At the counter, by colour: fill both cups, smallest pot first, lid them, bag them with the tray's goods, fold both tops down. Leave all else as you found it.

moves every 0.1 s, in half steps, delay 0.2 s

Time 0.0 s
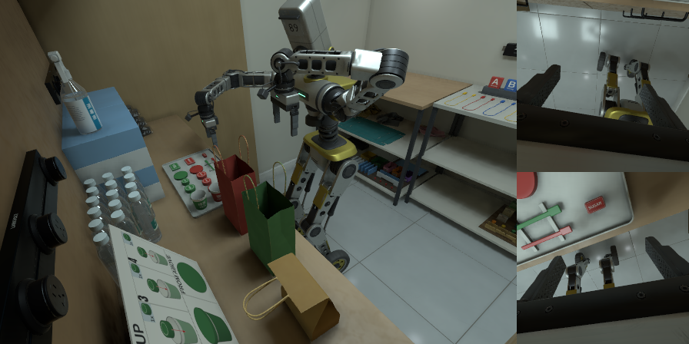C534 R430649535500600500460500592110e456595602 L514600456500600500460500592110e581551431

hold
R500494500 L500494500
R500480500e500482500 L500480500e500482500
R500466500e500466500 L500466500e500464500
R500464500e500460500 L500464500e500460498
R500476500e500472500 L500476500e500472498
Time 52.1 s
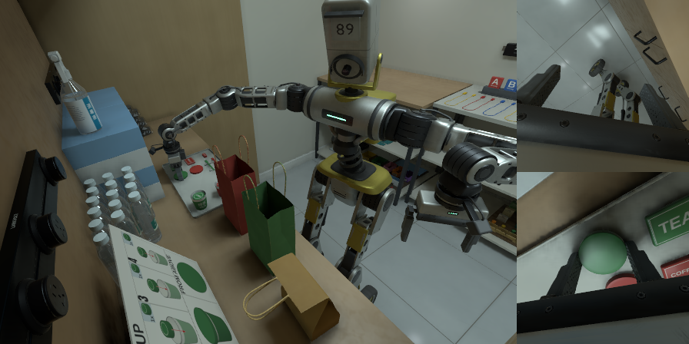C534 R397665490500600500471500596062e459592524 L587626348500600500405500532110e654592366

R509420485
R517420470
R529438448
R540464430
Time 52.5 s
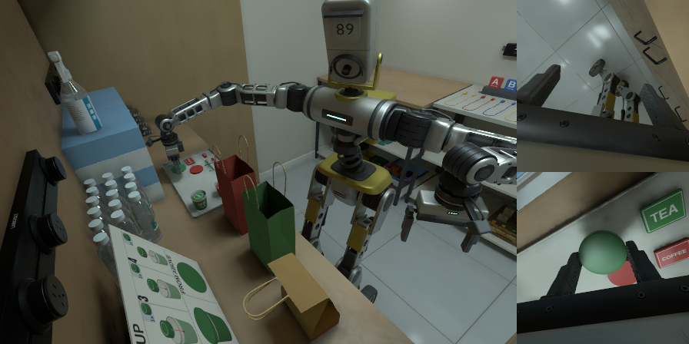C534 R399651487499600500471500596062e459587526 L587626348500600500405500532110e654592366

R547486417
R549496413
R549500413e493486466
R549500415
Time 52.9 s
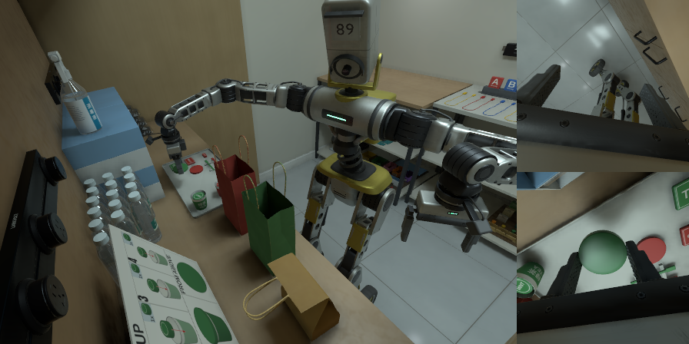C534 R408646471499600500471500596062e459584523 L587626348500600500405500532110e654592366

R549498415
R549500413
R549500413
R547500417
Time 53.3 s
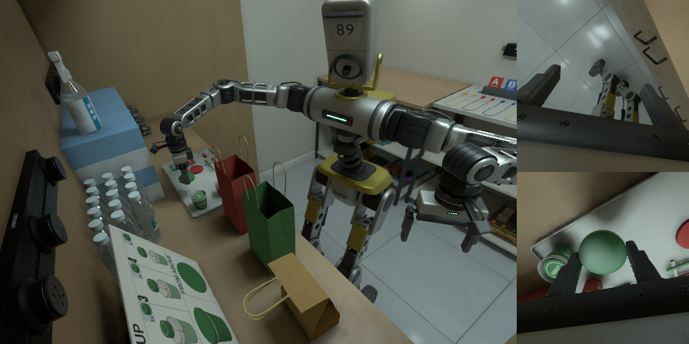C534 R419646453499600500471500596062e457582514 L587626348500600500405500532110e654592366

R538500431
R529500450
R515498474
R506498491
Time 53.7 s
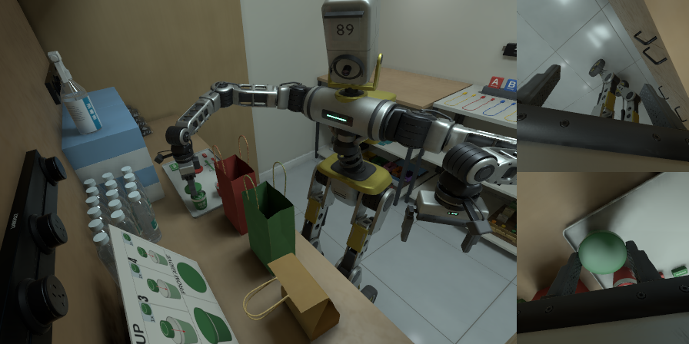C534 R428646437500600500471500596062e457582503 L587626348500600500405500532110e654592366

hold
hold
R506510503
R509520506
R509524506
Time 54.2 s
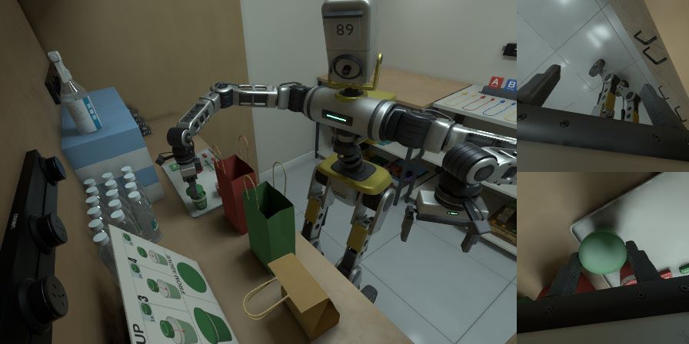C534 R428645437500600500471500596062e457582503 L587626348500600500405500532110e654592366

R506520503
R502516502
R500514500500500500511
hold
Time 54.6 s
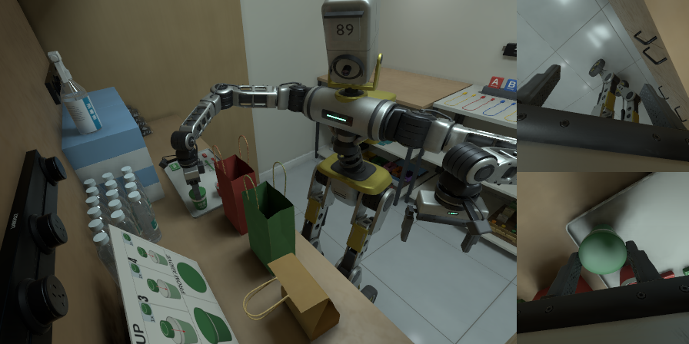C534 R430650438500600500471500596062e456584504 L587626348500600500405500532110e654592366

R500504500
R500500500
hold
hold
R500488500
